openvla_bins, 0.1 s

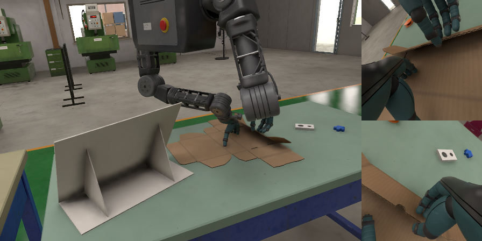R 339 36 1186, -23 95 23, 90 12 41, 19, tips 15 29 125, 22 63 125, 4 64 125, -13 65 121. L 229 87 1208, 1 93 37, -53 32 -79, 96, tips 14 22 116, 19 -119 115, 2 -122 114, -13 -120 114. Base. Camera 521, -7 -94 -35

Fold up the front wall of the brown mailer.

132 121 127 128 128 128 66 128 128 128 128 128 128 128 128 128 128 128 128 128 128 128 128 128 128 255 128 128 128 128 128 128 128 128 128 128 128 128 128 128 128
